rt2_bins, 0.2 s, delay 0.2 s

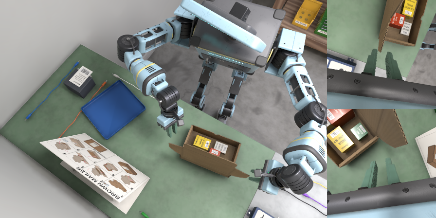R 585 -101 174, 34 21 -92, 88 -42 23, 20. L 642 267 227, -4 -40 -92, -100 -2 6, 20. Base. Camera 908 50 1232, -36 -20 -91, -40 92 -5

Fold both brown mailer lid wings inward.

0 141 128 139 136 140 152 209 128 128 128 128 128 128 209 128 128 128
